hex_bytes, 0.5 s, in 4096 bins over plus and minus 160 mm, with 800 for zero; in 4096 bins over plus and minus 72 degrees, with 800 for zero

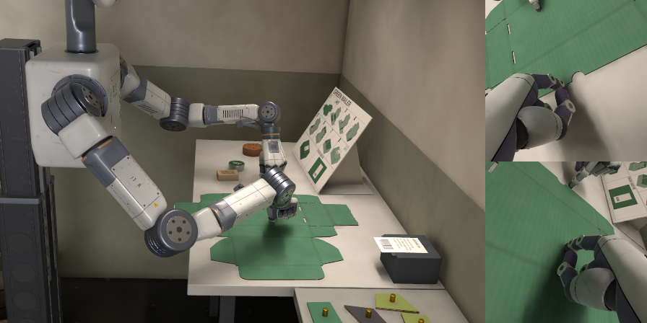R 139 741 1465, 11 99 10, 15 -12 98, 0, tips 32 78 94, 29 112 121, 5 40 64, -10 38 59, -22 38 55. L 115 719 1773, -7 97 25, -26 -25 93, 0, tips 33 -78 94, 28 -109 122, 5 -40 64, -10 -37 59, -21 -37 54. Base. Camera 745, 2 35 94, 100 -5 0

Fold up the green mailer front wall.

80881680C800800800FFF8008008007F27F17FB80080080080080080080080080080B7AC8858C47FB807FFF8008008008047F17F8800800800800800800800800800800800800
